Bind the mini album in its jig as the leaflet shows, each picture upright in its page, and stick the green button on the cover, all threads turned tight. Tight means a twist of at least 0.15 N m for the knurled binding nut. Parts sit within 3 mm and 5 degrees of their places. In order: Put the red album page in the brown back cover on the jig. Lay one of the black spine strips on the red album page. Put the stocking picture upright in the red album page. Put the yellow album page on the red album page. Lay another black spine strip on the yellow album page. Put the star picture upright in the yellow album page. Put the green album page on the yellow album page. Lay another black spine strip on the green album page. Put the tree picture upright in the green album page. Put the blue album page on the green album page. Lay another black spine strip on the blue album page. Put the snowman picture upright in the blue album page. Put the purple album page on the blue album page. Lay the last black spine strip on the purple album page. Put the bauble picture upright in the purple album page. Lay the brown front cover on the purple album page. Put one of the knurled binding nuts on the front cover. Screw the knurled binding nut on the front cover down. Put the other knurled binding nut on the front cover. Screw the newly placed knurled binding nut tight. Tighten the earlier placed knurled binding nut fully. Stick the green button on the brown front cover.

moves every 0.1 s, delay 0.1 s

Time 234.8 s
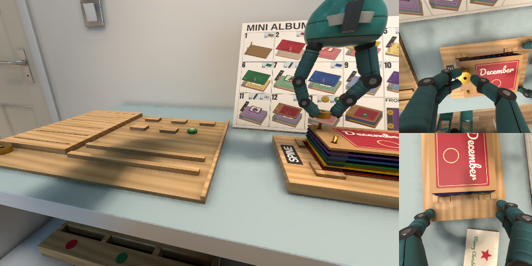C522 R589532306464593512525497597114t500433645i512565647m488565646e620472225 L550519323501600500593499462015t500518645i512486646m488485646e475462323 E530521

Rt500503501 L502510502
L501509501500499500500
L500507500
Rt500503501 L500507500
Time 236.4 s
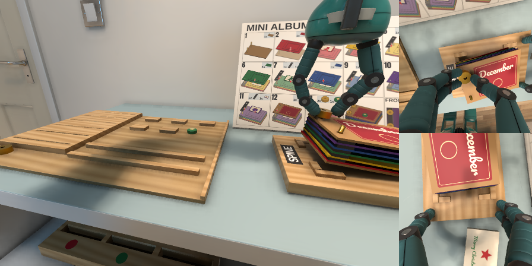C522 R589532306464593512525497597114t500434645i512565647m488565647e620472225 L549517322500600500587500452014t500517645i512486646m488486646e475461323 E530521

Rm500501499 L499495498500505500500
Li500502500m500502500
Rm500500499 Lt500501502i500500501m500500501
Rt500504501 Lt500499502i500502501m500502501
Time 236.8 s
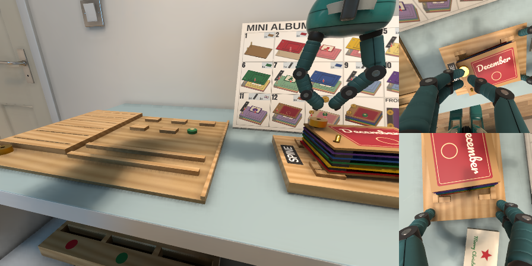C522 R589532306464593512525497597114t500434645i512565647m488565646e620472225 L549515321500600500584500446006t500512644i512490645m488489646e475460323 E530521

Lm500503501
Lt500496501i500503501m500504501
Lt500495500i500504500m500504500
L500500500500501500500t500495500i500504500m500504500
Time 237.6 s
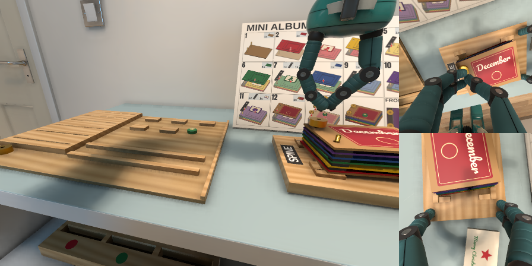C522 R589532306464593512525498597112t500435646i512565647m488566647e620472225 L549515321500600500584500445000t500505644i512496645m488496646e475460323 E530521

Rt500501500
R500501500t500499500 Lm500503499
Rt500498500
Lt500499500i500501500m500501500
hold
Rt500499499
Rt500499499
hold
L497500501t500502500i500497500m500497500
Rm500500499 L492500502t500510501i500489501m500489501
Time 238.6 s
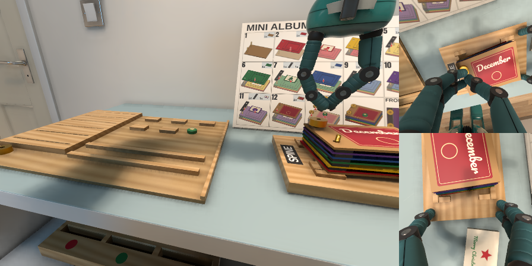C522 R589532306464593512525497597114t500434645i512565647m488565647e620472225 L549515321500600500584500445000t500506645i512496646m488496646e474460323 E530521

L483500505t500516501i500483501m500483501
L476501507t500515500i500485500m500484500
L468501509t500509500
Rm500500501 L462500510i500496500
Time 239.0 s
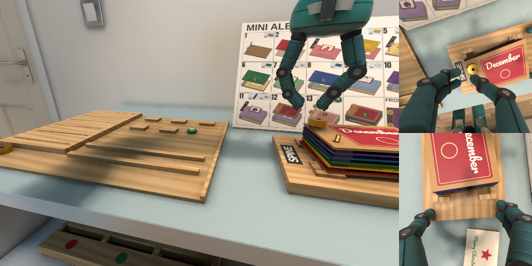C522 R589532306464593512525497597114t500434645i512565647m488565646e620472225 L540515323500600500584500445024t500521645i512480646m488480647e464461327 E530521

Rt500500501 L464500510
L470501509
L479500506
Rm500499500 L487500503
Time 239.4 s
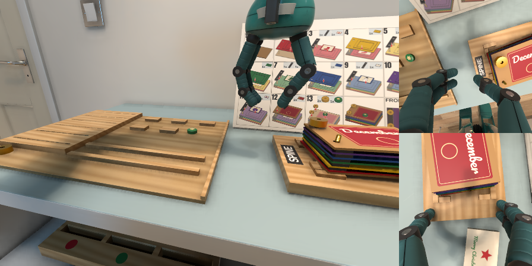C522 R589532306464593512525497597114t500433646i512565647m488566647e620472225 L526515327501600500584499445029t500523646i512478646m488477647e451461329 E530521

Rt500501500 L495500502
Rt500501499 L499500501
Le500496500
hold
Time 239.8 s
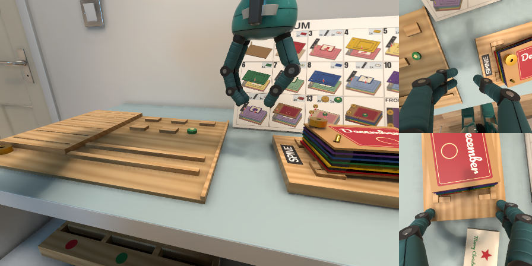C522 R589532306464593512525497597113t500434645i512565647m488565647e620472225 L523515328500600500584500445029t500523646i512478647m488477647e449460329 E530521

hold
Rt500499500
hold
hold
Rm500499500
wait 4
R500500500
R500496500
R500491500m500499501
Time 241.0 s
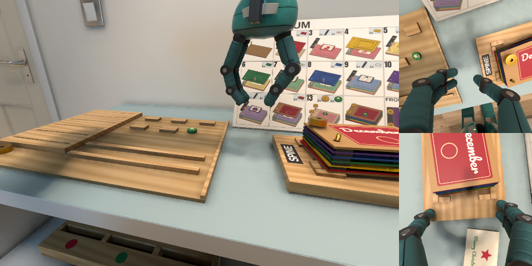C522 R589531306464593512525497597114t500433645i512565647m488565646e620472225 L523514328500600500584500445029t500523646i512478647m488477647e449459329 E530521

R498489501499499496500
R496491502498498492500
R495495503497497489500m500500499
R495498504497497488500
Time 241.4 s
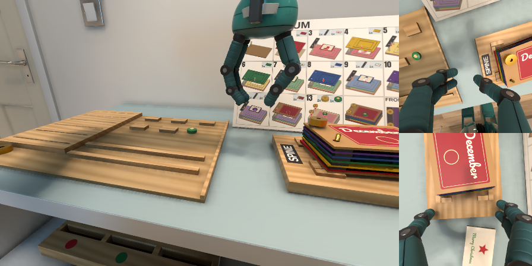C522 R588527307471595510523497597114t500433645i512565647m488564647e618468228 L523514328500600500584500445029t500523646i512478647m488477647e449459329 E530521

R494499504497496487500m500501500
R494499503497496487500m500501500
R494499503497497488500
R492500503498497488500
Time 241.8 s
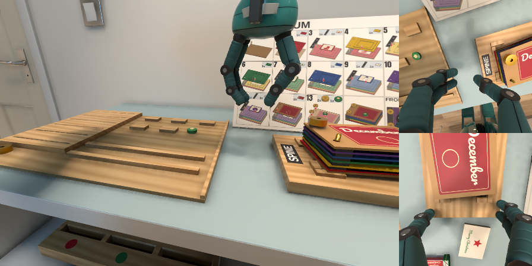C522 R586527308490599504517498598114t500433645i512565647m488565647e614464235 L523514328500600500584500445029t500523646i512478647m488477647e449459329 E530521

R481500504498498491500e487492516
R469501505499499496500e485495518
R464500506e485498518
R465502505
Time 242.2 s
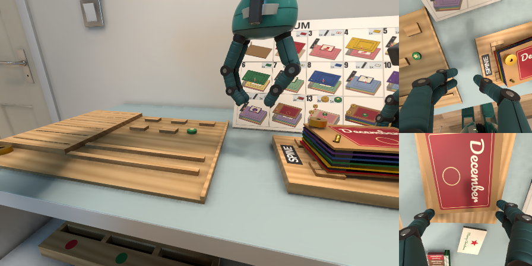C522 R576527310500600502514498599114t500433645i512565647m488565647e608463242 L523515328500600500584500445029t500523646i512478647m488477647e449459328 E530521

R475506504500500500500
R487510502
R496512501
R499509500
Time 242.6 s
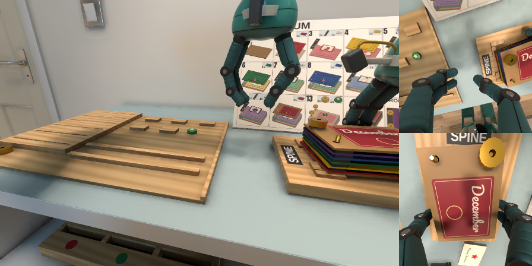C522 R567531311500600502515498599114t500433645i512565647m488565647e605465246 L523515328500600500584500445029t500523646i512478647m488477647e449460329 E530521

hold
hold
hold
R500502500t500508500i500493500m500492500
Rt500513500i500488500m500488500
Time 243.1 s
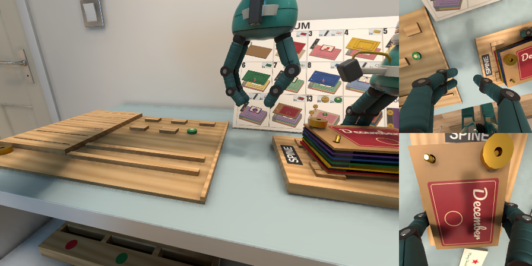C522 R567532311500600502515498599114t500434645i512564647m488565647e605466246 L523515328500600500584500445029t500523646i512478647m488477647e449460329 E530521

R500502500t500510501i500497500m500497500
Rt500504502i500499501m500499501 L500501500
Rt500503502m500500501
Rt500504501i500498500m500497500
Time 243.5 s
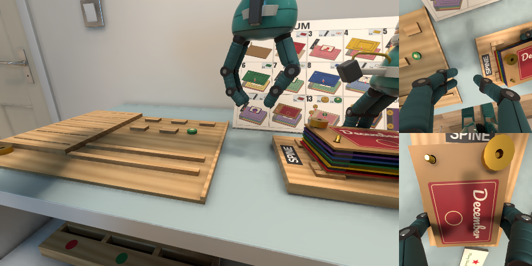C522 R567532311500600501515499599101t500440645i512558647m488558647e605466246 L523515328500600500584500445029t500523646i512478647m488477647e449460329 E530521

hold
Rt500505500i500497500m500497500
R501503501t500506500i500497500
R501502501501501500500m500497500
R501502501501502500500t500507501
R502502500501502500500i500497500m500497500
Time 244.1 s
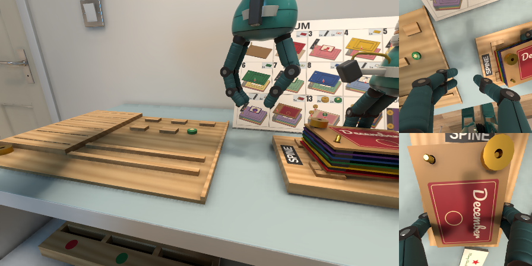C522 R567532311500600501515499599097t500441645i512556647m488555647e605466246 L523515328500600500584500445029t500523646i512478647m488477647e449460329 E530521

R502502500501503500500t500507501m500497500
R502502500501503499500m500496500
R502502500501503499500
R502502500500503500500
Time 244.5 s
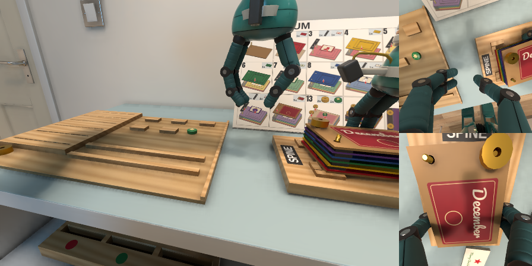C522 R568532311501600501519499598096t500441645i512555647m488555647e605466246 L523515328500600500584500445029t500523646i512478647m488477647e449460329 E530521

R502502501501503500500
R502502501501503500500
hold
R501502500501502500500
